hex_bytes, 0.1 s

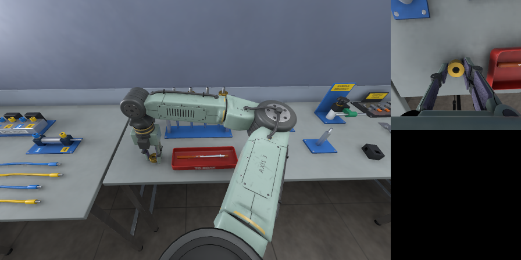R -163 487 361, 0 100 0, 100 0 -3, 33. Camera 511, 0 69 72, 100 0 0

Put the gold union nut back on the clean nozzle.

8007FF73C8007FC7E3FFA
